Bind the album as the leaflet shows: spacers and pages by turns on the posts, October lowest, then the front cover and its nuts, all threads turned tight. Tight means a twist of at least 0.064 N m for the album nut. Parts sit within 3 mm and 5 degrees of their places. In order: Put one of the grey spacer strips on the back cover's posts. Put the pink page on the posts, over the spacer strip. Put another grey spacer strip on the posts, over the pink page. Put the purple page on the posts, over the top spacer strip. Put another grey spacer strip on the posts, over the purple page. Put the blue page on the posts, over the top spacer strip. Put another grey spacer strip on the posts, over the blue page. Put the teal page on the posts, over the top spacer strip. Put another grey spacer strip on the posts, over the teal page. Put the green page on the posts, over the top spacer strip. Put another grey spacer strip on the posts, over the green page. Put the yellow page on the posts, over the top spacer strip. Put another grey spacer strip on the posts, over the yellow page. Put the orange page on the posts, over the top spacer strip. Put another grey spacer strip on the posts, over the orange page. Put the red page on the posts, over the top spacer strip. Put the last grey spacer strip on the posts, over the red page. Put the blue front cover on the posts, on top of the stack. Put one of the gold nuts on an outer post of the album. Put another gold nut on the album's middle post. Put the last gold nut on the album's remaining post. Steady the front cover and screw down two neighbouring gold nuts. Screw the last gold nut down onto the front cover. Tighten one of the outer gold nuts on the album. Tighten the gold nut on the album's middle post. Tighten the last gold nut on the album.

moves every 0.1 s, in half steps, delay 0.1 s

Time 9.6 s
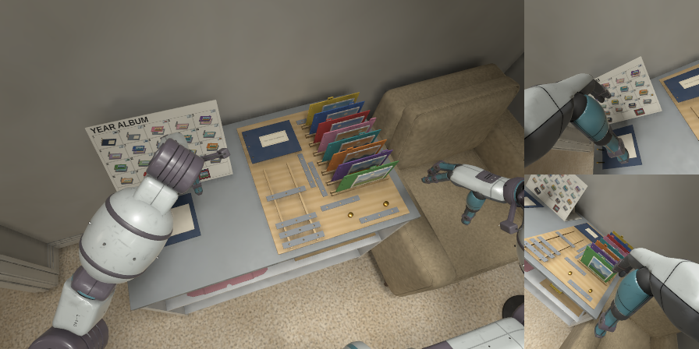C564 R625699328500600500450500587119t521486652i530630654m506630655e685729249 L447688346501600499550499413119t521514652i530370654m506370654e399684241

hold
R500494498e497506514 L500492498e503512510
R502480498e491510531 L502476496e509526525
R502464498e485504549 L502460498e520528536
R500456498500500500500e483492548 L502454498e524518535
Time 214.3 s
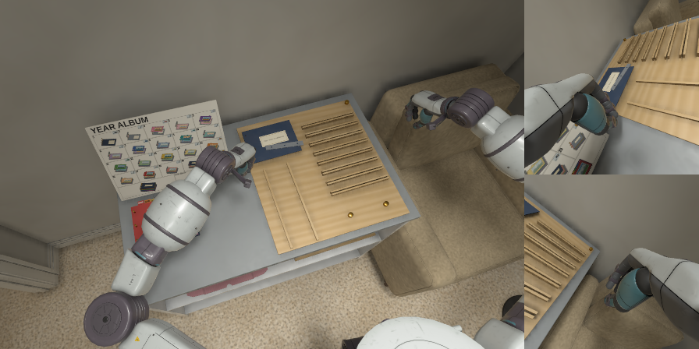C564 R634726413510599506471497596013t521542654i530575654m506575654e710687298 L481745372500600500455500411000t521450652i530435654m506436653e410708254

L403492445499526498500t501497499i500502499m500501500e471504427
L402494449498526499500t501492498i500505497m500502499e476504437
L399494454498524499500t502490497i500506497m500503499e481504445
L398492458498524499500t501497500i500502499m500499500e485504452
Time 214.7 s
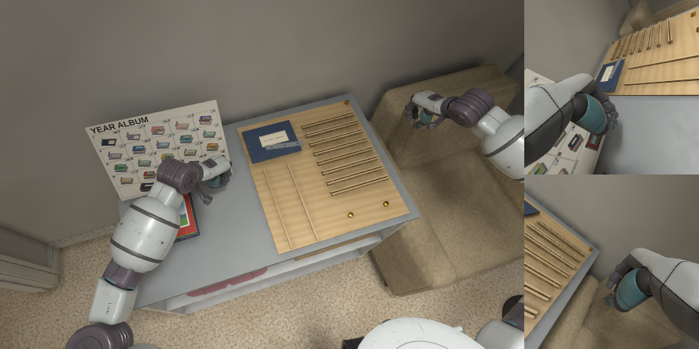C564 R634726412511599506471497596013t521542654i530575654m506575654e710687298 L461743360501600500439501420000t521450652i530436654m506436654e404709238

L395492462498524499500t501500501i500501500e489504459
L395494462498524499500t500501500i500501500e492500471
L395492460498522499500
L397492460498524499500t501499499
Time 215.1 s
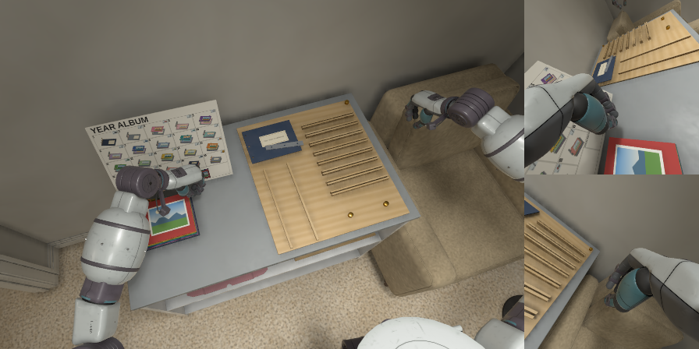C564 R634726413511599506471497596013t521542654i530575654m506575654e710687298 L439742351502600500427502432000t521450653i530435654m506436654e401710228

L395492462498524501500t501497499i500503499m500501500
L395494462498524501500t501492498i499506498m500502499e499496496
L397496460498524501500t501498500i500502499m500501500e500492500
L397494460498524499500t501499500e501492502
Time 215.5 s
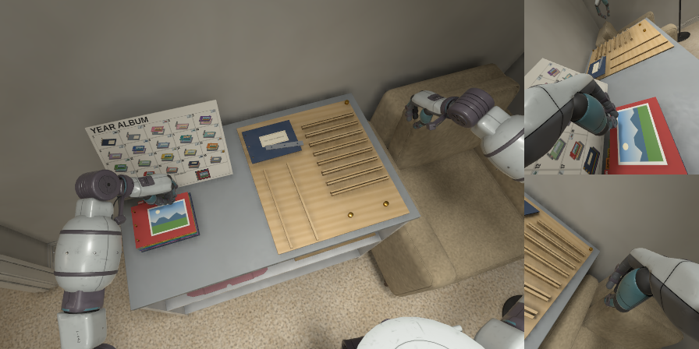C564 R634726413511599506471497596013t521542654i530575654m506575654e710687298 L417740343502600500416502446000t521450652i530436654m506436654e400710225

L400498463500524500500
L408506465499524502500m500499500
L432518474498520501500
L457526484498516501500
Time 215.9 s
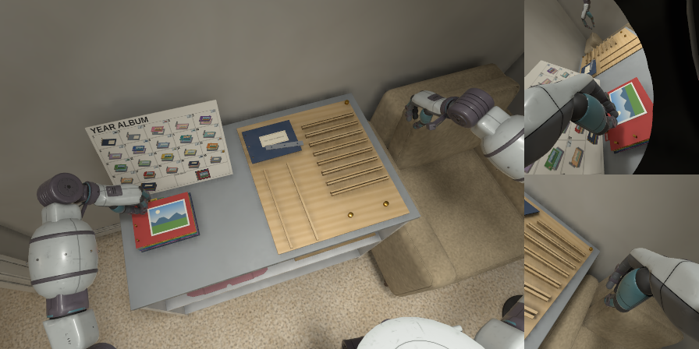C564 R634726413511599506471497596013t521542654i530575654m506575654e710687298 L397740334503600501408503462000t521450652i530435654m506436654e400709226

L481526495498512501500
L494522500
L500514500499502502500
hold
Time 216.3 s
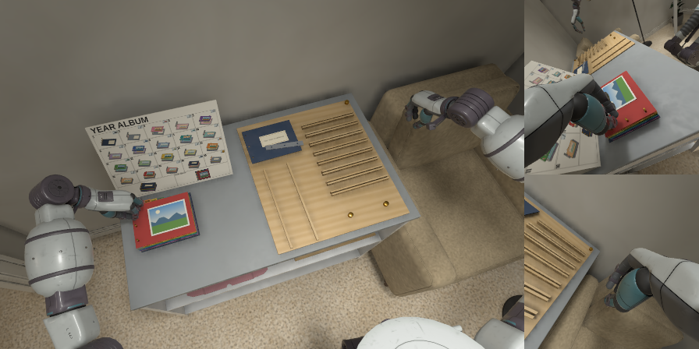C564 R634726413511599506471497596013t521542654i530575654m506575654e710687298 L391745332503600500405503470000t521450652i530435654m506435654e401711228

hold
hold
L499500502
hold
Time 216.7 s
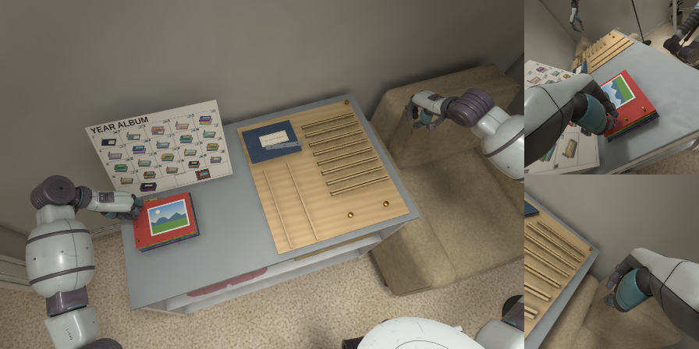C564 R634726413511599506471497596013t521542654i530575654m506575654e710687298 L391745332502600500405502470000t521450652i530435654m506435654e401711228

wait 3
Li499501500
Lt501501500i499499500m500498500
Lt501505501i500494501m500493501
Lt500508501i500490501m500491501
Lt500507501i500492500m500492501
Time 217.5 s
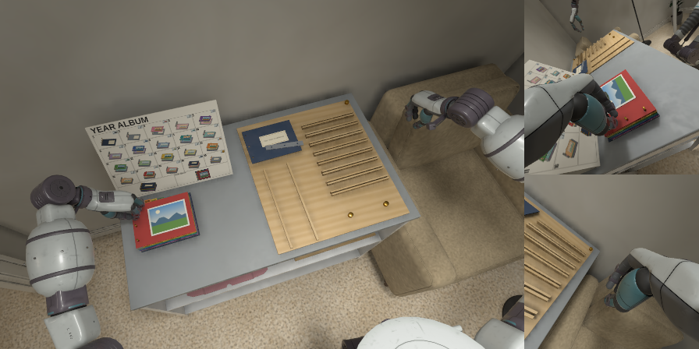C564 R634726413511599506471497596013t521542654i530575654m506575654e710687298 L391745332502600500405502470001t522453653i530432655m506431654e401711228

Lm500496500
hold
hold
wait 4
L519500507500494500500
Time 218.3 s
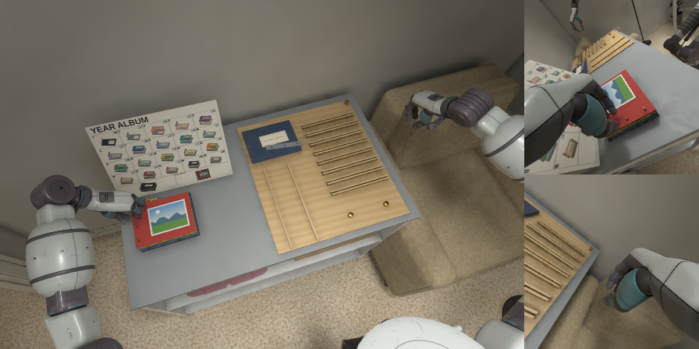C564 R634726413511599506471497596013t521542654i530575654m506575654e710687298 L391745332502600500405502470012t521458653i530425654m506426654e401711228

L541500516500488500500
L565500527500482500500e496498484
L582500534500478500500e497496482
L597500540500474500500e498500485
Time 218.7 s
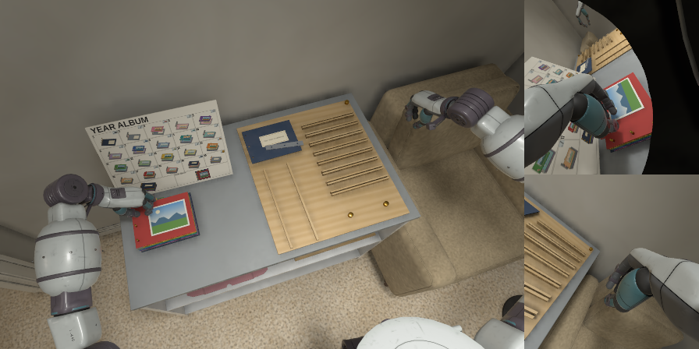C564 R634726413511599506471497596013t521542654i530575654m506575654e710687298 L401746336501600500408501460013t521459653i530425654m506426654e400711226

L602502542501472498500e499504489
L602502542502470499500e499500498
L602500542502470499500
L604498542502470499500
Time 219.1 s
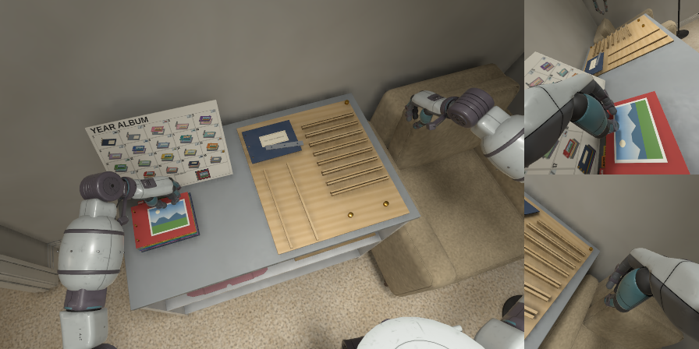C564 R634726413511599506471498596013t521542654i530575654m506575654e710687298 L422746345501600499419500442013t521459653i530425654m506426654e400711225

L604500544502472499500
L603500548502472499500e508494531
L600500549502470499500
L600500551501470498500
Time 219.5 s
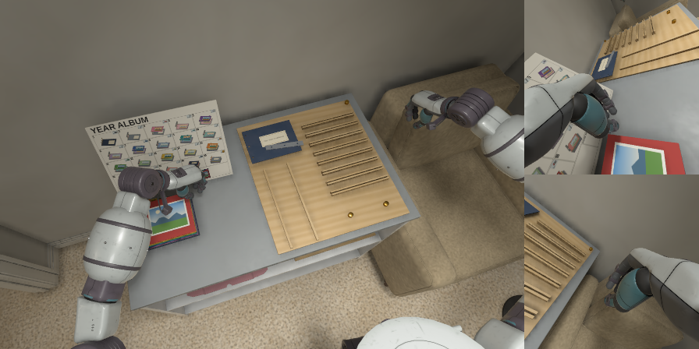C564 R634726413511599506471497596013t521542654i530575654m506575654e710687298 L443746355501600499433500426013t521459653i530425654m506426654e401711230

L597502555501470498500
L595500560502470501500e523490565
L594500562502470501500e526486568
L594500564502472501500e532490576
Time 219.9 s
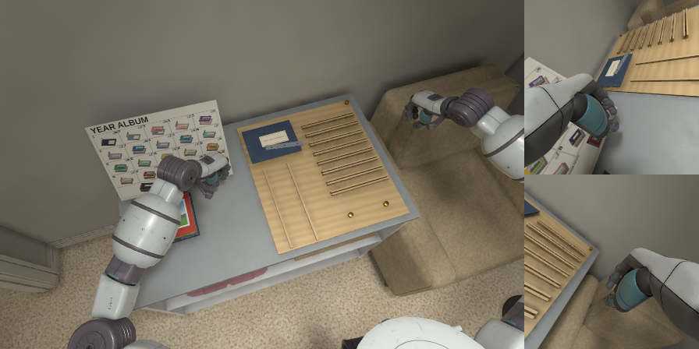C564 R634726413511599506471497596013t521542654i530575654m506575654e710687298 L463746367501600498451499413013t521459653i530425654m506426654e405709242

L591502568502472501500e538492579
L587500573502470501500e545488584
L585498574504470501500e551488585
L585502574502470501500e555490584
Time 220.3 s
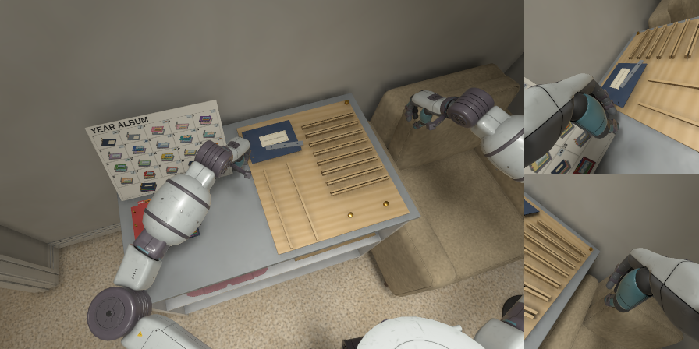C564 R634726413511599506471497596013t521542654i530575654m506575654e710687298 L482746382502600499471499404013t521459653i530425654m506425654e413707259

L585502574502470501500e563490587
L584502576501470502500e571488587
L585504574501470502500e576488584
L582508571502470501500e581492581
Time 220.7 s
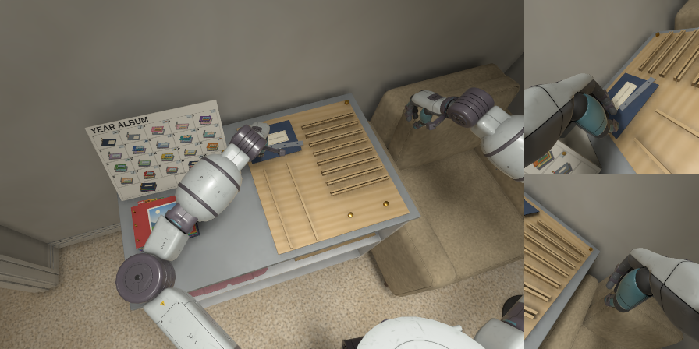C564 R634726413511599506471497596013t521542654i530575654m506575654e710687298 L499747397501600498492499400013t521459653i530425654m506425654e427704278

L575514565502472501500e579496573
L555522549503476503500
L533530530503480503500
L515528515502486501500
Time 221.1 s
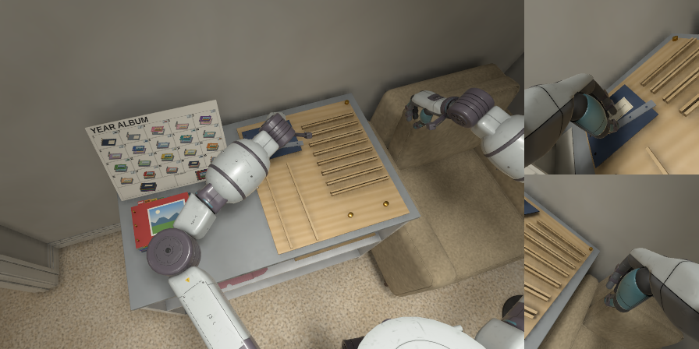C564 R634726413511599506471498596013t521542654i530575654m506575654e710686298 L513751409501600499511499401013t521459653i530425654m506425654e443703293

L503524503502492501500
hold
L500504500
L500500500500500500500
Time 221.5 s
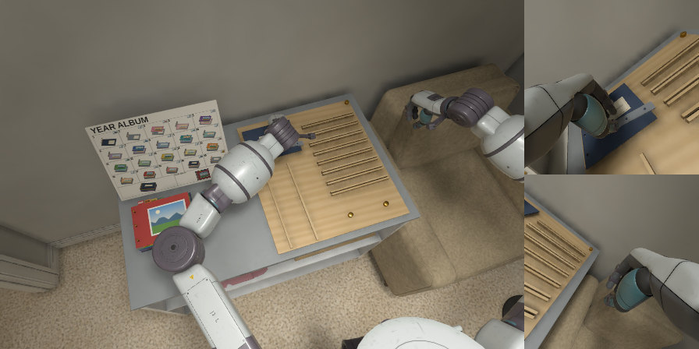C564 R634726413511599506471497596013t521542654i530575654m506575654e710687298 L514755410501600500516500401013t521459653i530425654m506425654e445706295

L500500500
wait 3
L500510500
L501520498
L501524498
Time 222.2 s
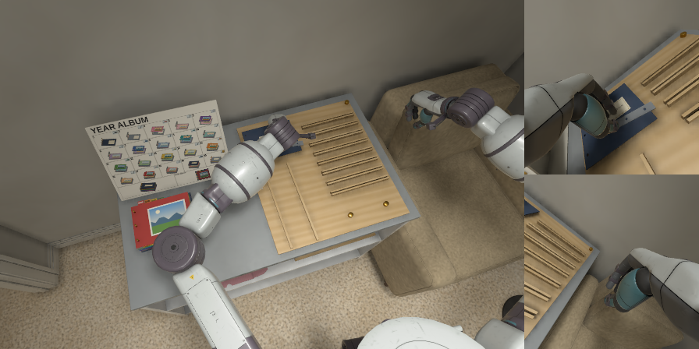C564 R634726413511599506471497596013t521542654i530575654m506575654e710687298 L514755410501600500516500401013t521459653i530425654m506425654e445706295

L500520500
L500516500
L502512501
L502506501
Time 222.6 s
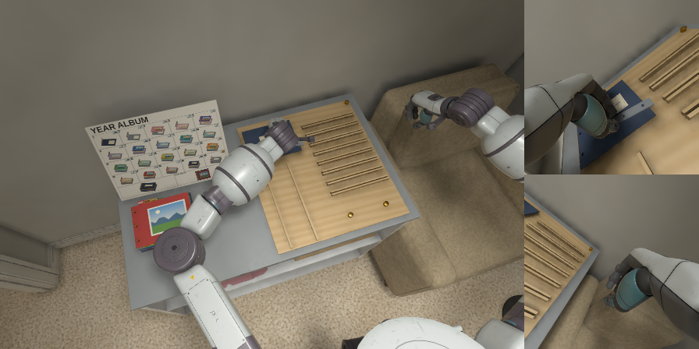C564 R634726413511599506471497596013t521542654i530575654m506575654e710687298 L514760410501600500516499401013t521459653i530425654m506425654e445709295

L500502500
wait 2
Lt500497500i500501500m500502500
Lt500494500i500504500m500505500
Lt500494500
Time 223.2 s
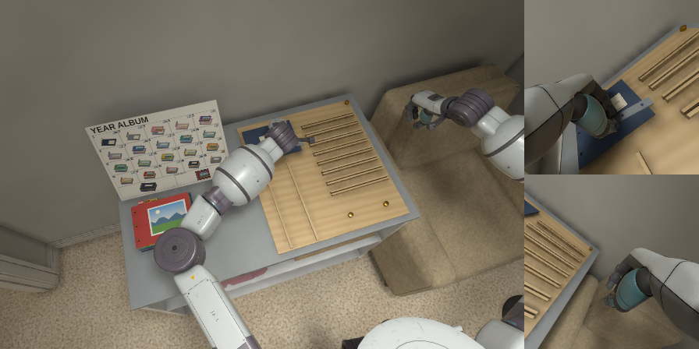C564 R634726413511599506471497596013t521542654i530575654m506575654e710687298 L514760410501600500516499401011t521458654i530426654m506426654e445709295

Lt500493499i500505500m500505500
Lt500494499i500505500m500500499
Lt500495500i500505500m500499500
Lt501500500i500502500m500501500
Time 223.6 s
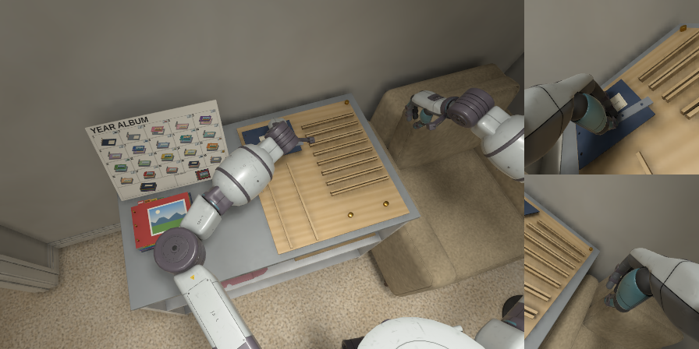C564 R634726413511599506471497596013t521542654i530575654m506575654e710687298 L514760410501600500516500401000t521452653i530432655m506430654e445709295

Lt501496499i500502499m500503500
Lt501492497i500504498m500505499
Lt501487496i500508497m500507498
Li500507498
hold
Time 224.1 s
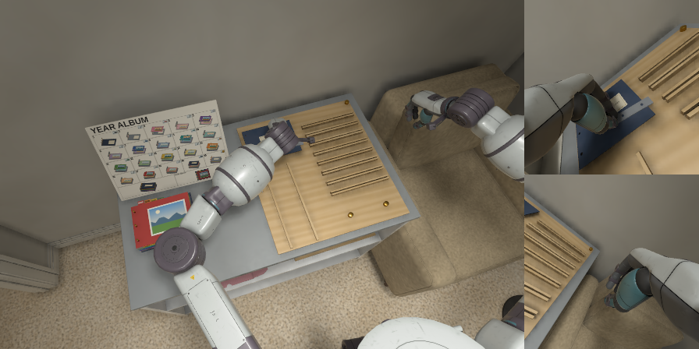C564 R634726413511599506471497596013t521542654i530575654m506575654e710687298 L514760410501600500516500401000t521451654i530434654m506431655e445709295

hold
L500504500
hold
L500500500
L501486498500502500500e498486499
L499466496500504500500e495476496
L487450480500512500500
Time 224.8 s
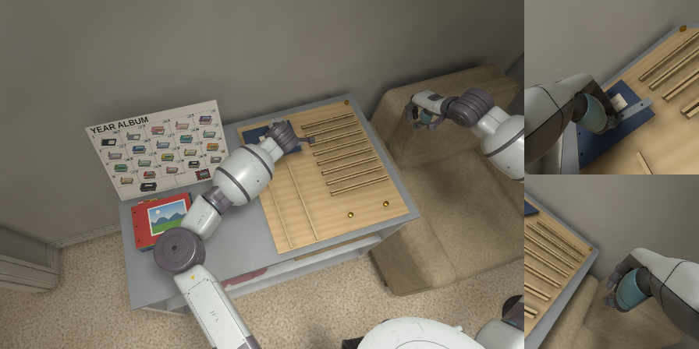C564 R634726413511599506471497596013t521542654i530575654m506575654e710687298 L514759410501600500516500401000t521451654i530435654m505431656e445708295

L470450460500522500500
L443462444500526500500
L426478433498528499500e421498426
L416486428498528499500e420500417
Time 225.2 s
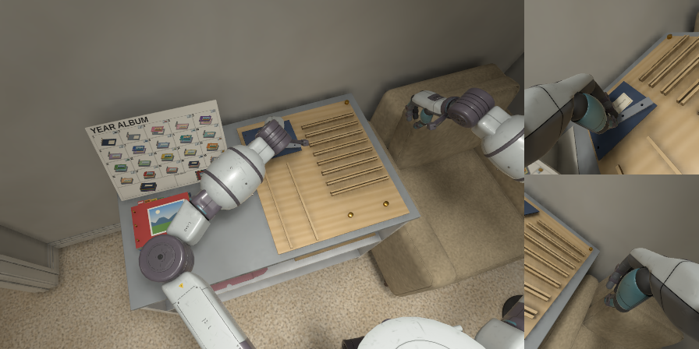C564 R634726413510599506471497596013t521542654i530575654m506575654e710687298 L508749403500600500502500400000t521451654i530435654m505431656e436704287

L415488428499528498500e425504414
L417492426499528498500e430508411
L415494428498528499500e436508411
L415492428498528499500e442506411
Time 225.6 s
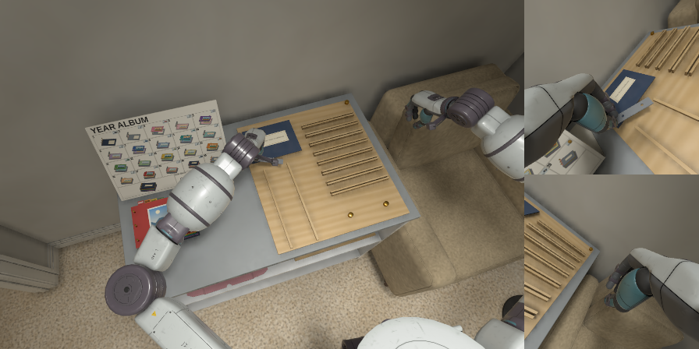C564 R634726413510599506471497596013t521542654i530575654m506575654e710687298 L491747387500600501482501402000t521451654i530435654m505431656e420705269

L414492430498528499500e450508413
L412492431498528499500e456508415
L411492433496528499500e462508421
L408494436496528499500e469508427
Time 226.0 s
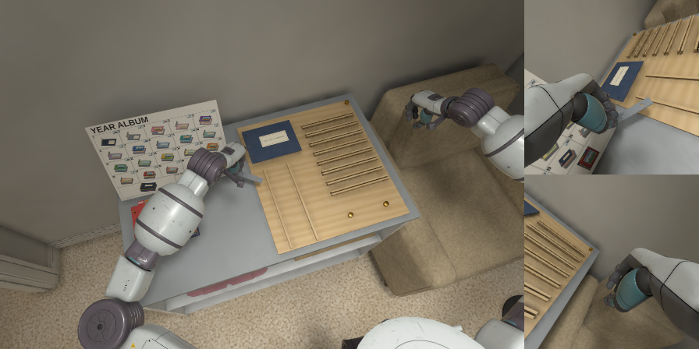C564 R634726413510599506471497596013t521542654i530575654m506575654e710687298 L473745372500600501462501408000t521451654i530435654m505431656e409707250

L406492442498528499500e473506428
L402492443498528499500e477504433
L401494445498528499500e482504441
L400492451498528499500e487504452
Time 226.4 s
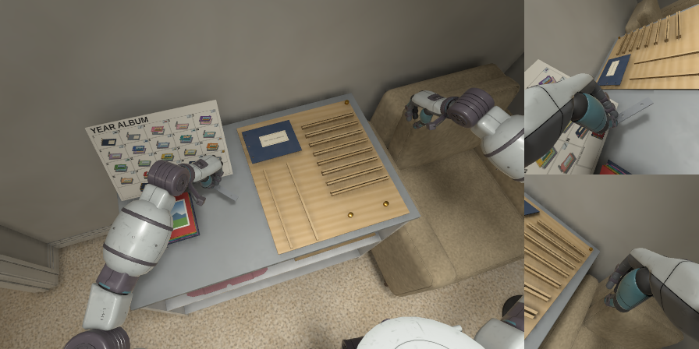C564 R634726413511599506471497596013t521542654i530575654m506575654e710687298 L454743359501600501444501417000t521451654i530435654m505431656e403708234

L399494452496528499500e491504466
L398492456496528499500e494500471
L398492458498528499500
L398492458498528499500
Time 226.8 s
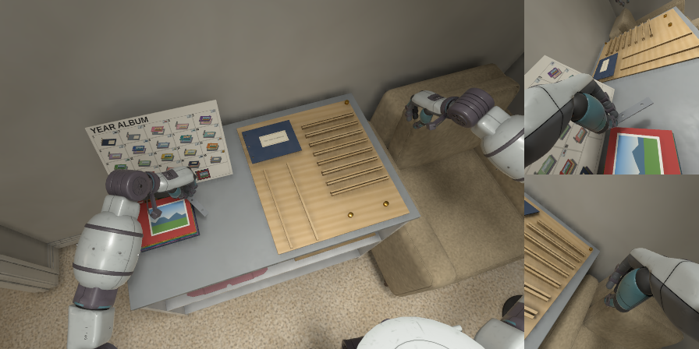C564 R634726413511599506471497596013t521542654i530575654m506575654e710687298 L433741349501600501428501431000t521451654i530435654m505431656e400709225

L398494458498528501500
L397494460498528501500e501498504
L397496460498528501500e502492509
L401500461498528501500e503494520
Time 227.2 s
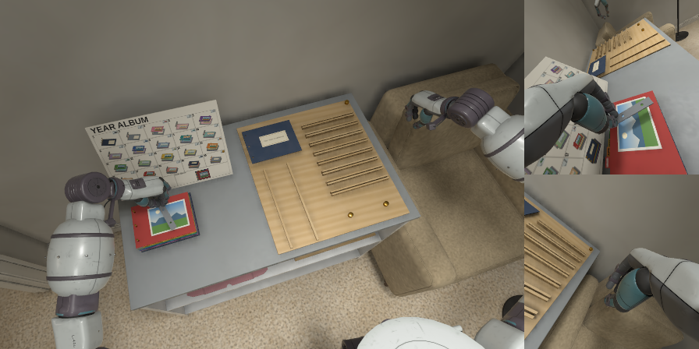C564 R634726413511599506471497596013t521542654i530575654m506575654e710687298 L412739340502600501415502447000t521451654i530435654m505431656e400709223

L408506465498526501500e504496522
L432516474496524501500
L459526484498518501500
L483528493498512501500
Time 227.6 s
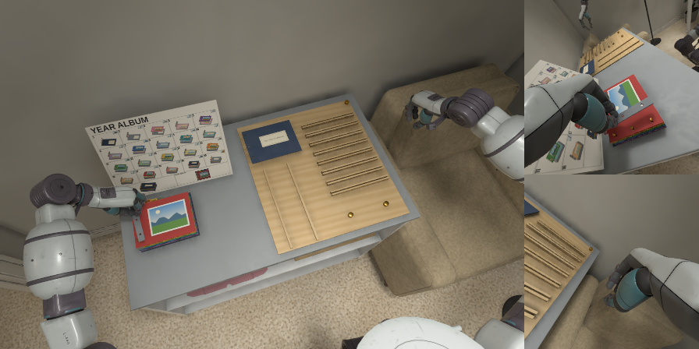C564 R634726413511599506471497596013t521542654i530575654m506575654e710687298 L393740333503600500407503464000t521451654i530435654m505431656e400708226

L493522496498508501500
L498512499
hold
hold
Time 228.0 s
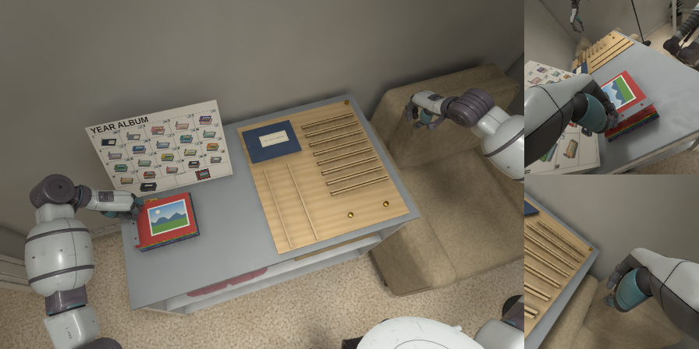C564 R634726413511599506471497596013t521542654i530575654m506575654e710687298 L391745332502600500405502470000t521451654i530435654m505431656e401710228

hold
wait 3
L500504500501500498500
L500508500503502497500
L500510500503502497500
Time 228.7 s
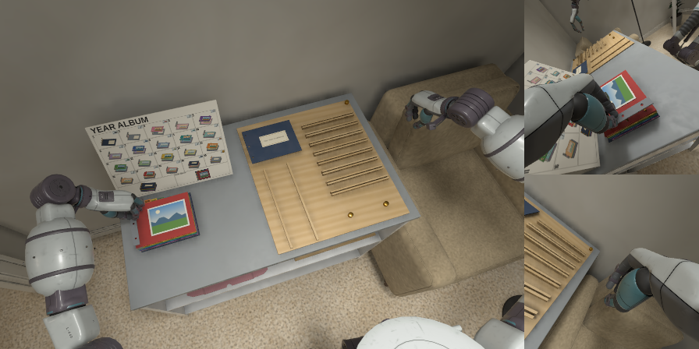C564 R634726413511599506471497596013t521542654i530575654m506575654e710687298 L391745332503600500405503470000t521451654i530435654m505431656e401710228

L498508499503502497500
L501506498
L501506498
hold
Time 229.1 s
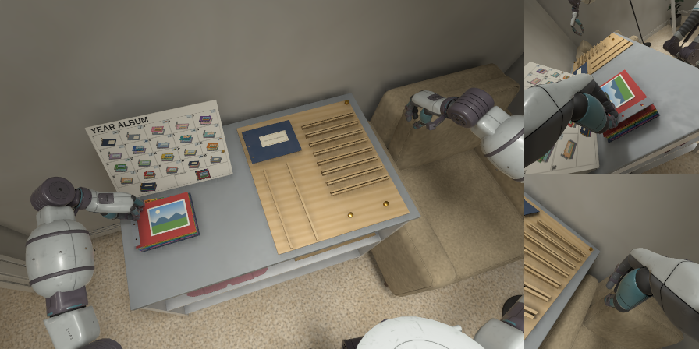C564 R634726413511599506471497596013t521542654i530575654m506575654e710687298 L391747332505600502404505471000t521451654i530435654m505431656e401711228

L500504500
L500504500
L500504500
hold
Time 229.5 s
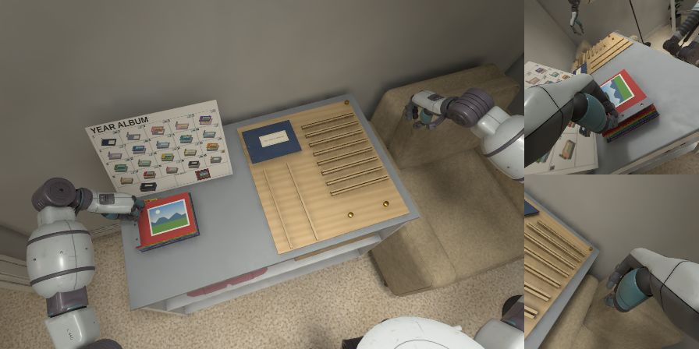C564 R634726413511599506471497596013t521542654i530575654m506575654e710687298 L391748332505600502404505471000t521451654i530435654m505431656e401711228

hold
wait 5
L500508500
L500514500
L500516500
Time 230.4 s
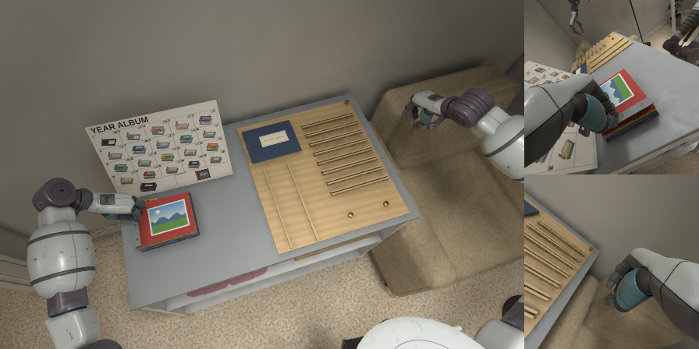C564 R634726413511599506471497596013t521542654i530575654m506575654e710687298 L391749332505600502404505471000t521451654i530435654m505431656e401711227

L500510500
L500506500
hold
hold
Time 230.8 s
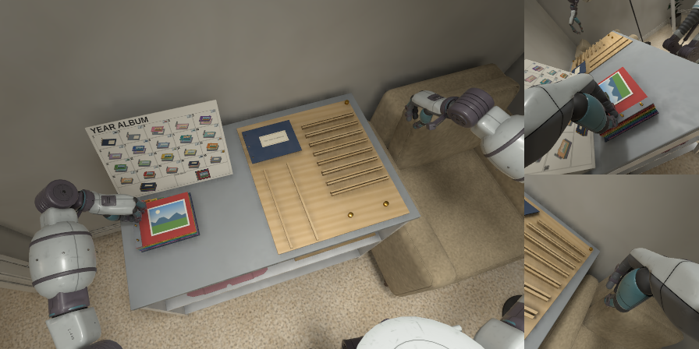C564 R634726413511599506471497596013t521542654i530575654m506575654e710687298 L391751332505600502404505471000t521451654i530435654m505431656e401712227

hold
Lt502489496i500505498m501505497
Lt501496498i500499499m500501498
Lt501504499i500492500m500496499
Lt500507500i500491500m500495499
Lt500508501
